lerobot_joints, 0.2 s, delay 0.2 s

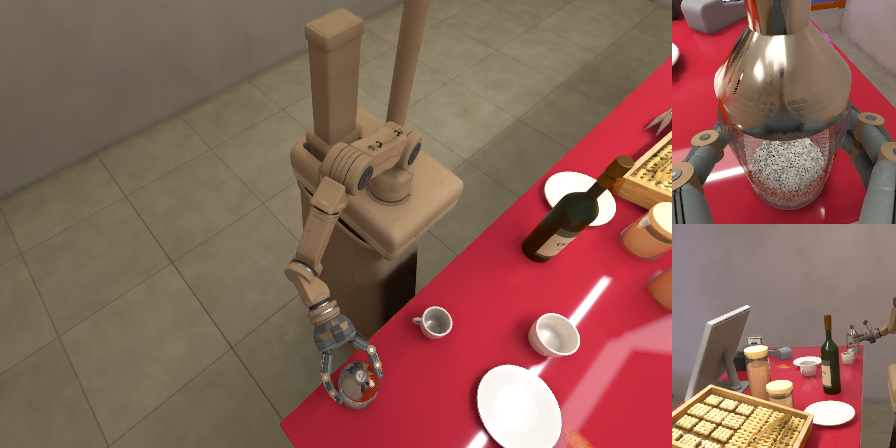R joints 77 54 91 81 69 -72, 345 -388 67, 91 -22 -34, -23 -97 0, 70, tips 0 -41 124, 10 42 125, -10 43 125. Torso joints 520. Camera 396 -485 768, -40 36 -84, 67 75 0
{"j1.pos": 76.9, "j2.pos": 53.8, "j3.pos": 91.1, "j4.pos": 80.7, "j5.pos": 68.8, "j6.pos": -71.8, "grip.pos": 66, "thumb_x.pos": 0.0, "thumb_y.pos": -41.4, "thumb_z.pos": 124.0, "index_x.pos": 9.7, "index_y.pos": 42.4, "index_z.pos": 124.6, "middle_x.pos": -9.7, "middle_y.pos": 42.8, "middle_z.pos": 124.6, "t1.pos": 519.8}

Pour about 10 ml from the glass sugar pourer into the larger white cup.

{"j1.pos": 75.7, "j2.pos": 54.8, "j3.pos": 89.9, "j4.pos": 82.3, "j5.pos": 67.7, "j6.pos": -71.5, "grip.pos": 86, "thumb_x.pos": 0.0, "thumb_y.pos": -53.1, "thumb_z.pos": 122.4, "index_x.pos": 9.7, "index_y.pos": 52.3, "index_z.pos": 123.1, "middle_x.pos": -9.7, "middle_y.pos": 52.3, "middle_z.pos": 123.1, "t1.pos": 519.8}
